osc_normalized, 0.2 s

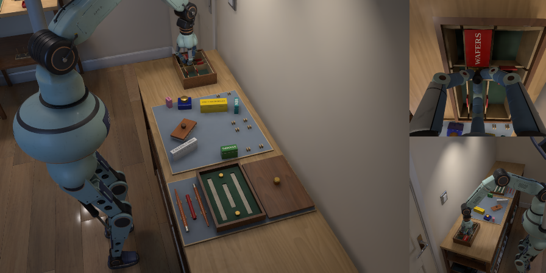R 503 314 55, -1 4 -100, 87 -49 -3, 12, tips 0 -15 145, 12 7 145, -11 7 144. Base. Camera 182 -1165 952, 19 72 -67, 96 -28 -3

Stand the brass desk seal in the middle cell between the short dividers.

[0.002, -0.001, -0.023, 0.008, -0.002, -0.001, 0.99, 0.000, 0.000, 0.000, 0.000, 0.000, 0.000, 0.000, 0.000, 0.000, 0.000, 0.000, 0.000]
